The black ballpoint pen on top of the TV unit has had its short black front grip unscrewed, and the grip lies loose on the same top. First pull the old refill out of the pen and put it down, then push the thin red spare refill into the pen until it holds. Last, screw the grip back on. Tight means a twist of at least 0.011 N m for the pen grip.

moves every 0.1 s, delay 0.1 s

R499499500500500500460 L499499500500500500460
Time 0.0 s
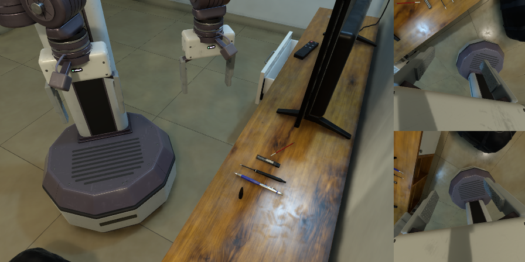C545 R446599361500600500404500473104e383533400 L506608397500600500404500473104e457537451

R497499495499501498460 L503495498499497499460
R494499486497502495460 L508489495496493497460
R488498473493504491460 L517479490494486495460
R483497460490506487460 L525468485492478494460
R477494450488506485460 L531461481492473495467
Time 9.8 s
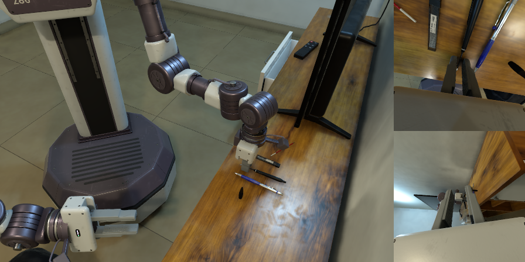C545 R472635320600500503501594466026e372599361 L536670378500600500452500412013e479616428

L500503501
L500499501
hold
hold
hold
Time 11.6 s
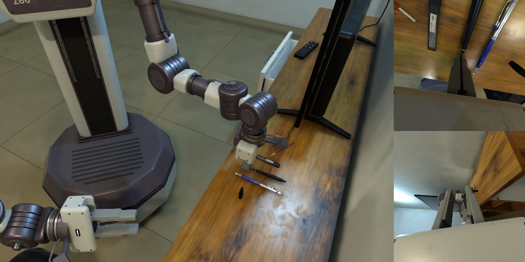C545 R472635319600500503501594466026e372599361 L536669378500600500452500412002e479616428

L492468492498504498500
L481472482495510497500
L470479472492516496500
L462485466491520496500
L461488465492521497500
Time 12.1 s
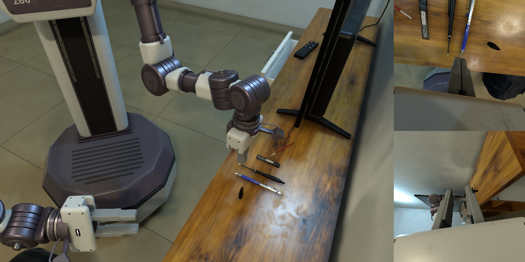C545 R472635319600500503501594466026e372599361 L527655369504600491437496423000e470617424

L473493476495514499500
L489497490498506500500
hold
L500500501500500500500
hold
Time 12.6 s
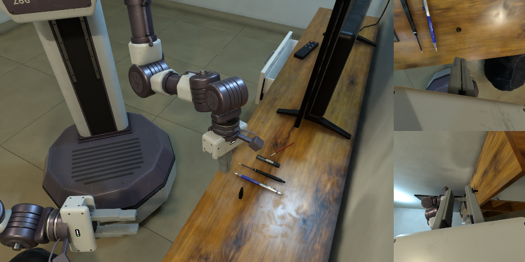C545 R472635319600500503501594466026e372599361 L518653361504599485425493435000e466617423

hold
L502500505501498500540
L506501511502495501540
L514503522504490502540
L520505531506485503534
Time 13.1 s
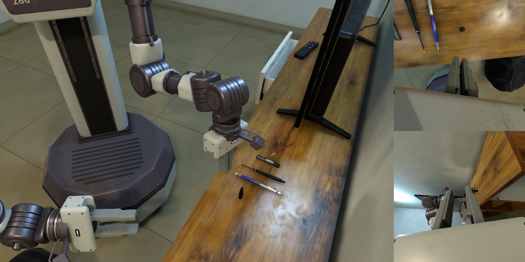C545 R472635319600500503501594466026e372599361 L519653364504599487428494431014e468617424

L522507536508483504500
L521507535507484503500
L516504526505488502500
L510501516504493501500
L504500507
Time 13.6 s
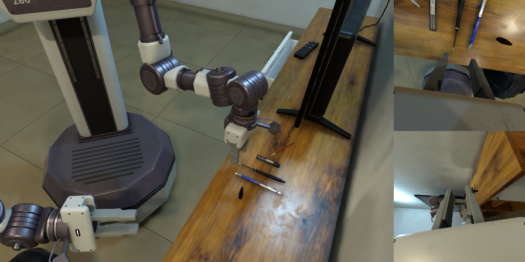C545 R472635319600500503501594466026e372599361 L530657380500600499448499414044e475617428

L500499502501499500500
hold
hold
L502503499500500500469
L505508498
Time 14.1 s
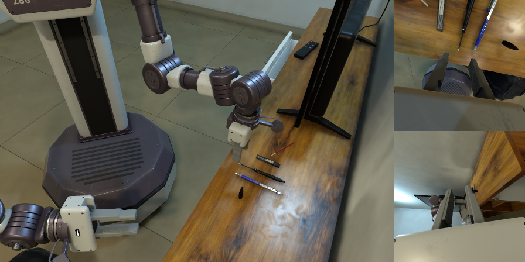C545 R472635319600500503501594466026e372599361 L530657381500600500450500413044e475617428

L509515497
L511520496
L510522496
L506520497499501499500
L503514499
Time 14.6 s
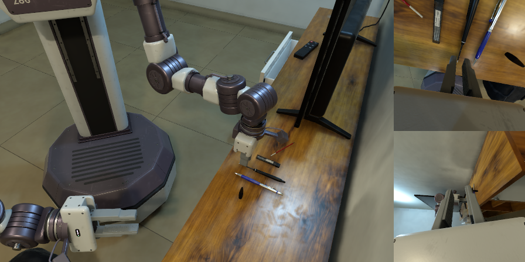C545 R472635319600500503501594466026e372599361 L535665379499600501450500413013e479616427

L500507500
L500502501
hold
hold
L499499500
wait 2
L500500501
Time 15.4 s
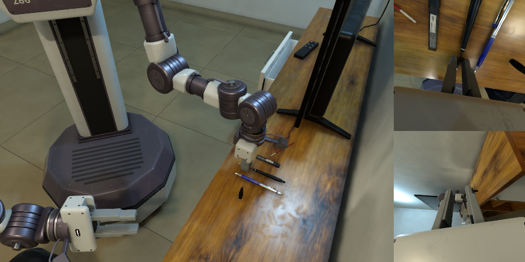C545 R472635319600500503501594466026e372599361 L536670379500600500449500414013e479616428

L500502501
L499503500
L499504500
L499499500
hold
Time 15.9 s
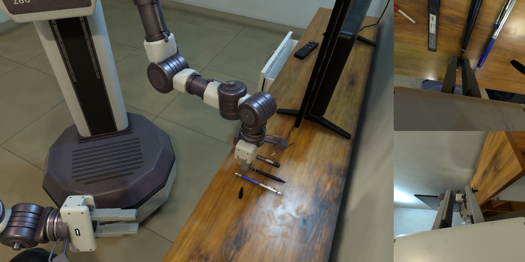C545 R472635319600500503501594466026e372599361 L536671379500600500449500414013e479616428

hold
hold
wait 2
L499499501500500500487
hold
L500500500
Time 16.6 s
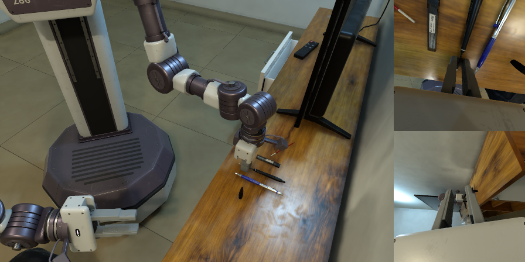C545 R472635319600500503501594466026e372599361 L536671379500600500449500414011e479616428

L500500500
hold
hold
hold
L499497500
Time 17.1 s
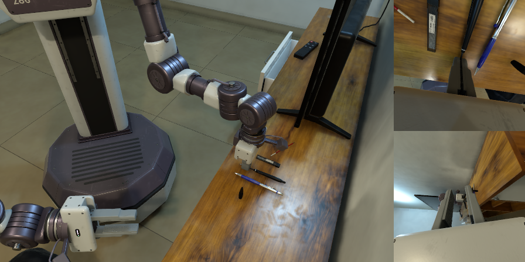C545 R472635319600500503501594466026e372599361 L536671379500600500449500414002e479616428

L499489500
L499480500
L497472497499501500500
L492468493498504499500
L481472482495510497500
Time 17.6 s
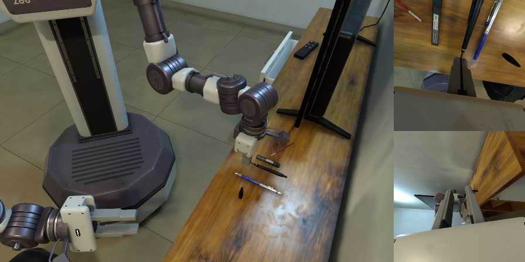C545 R472635319600500503501594466026e372599361 L535662378500600499448499414002e478616427

L470478471492516496500
L464485466492519496500
L460488464492520497500
L458490463493521498500
L456489461495523499500
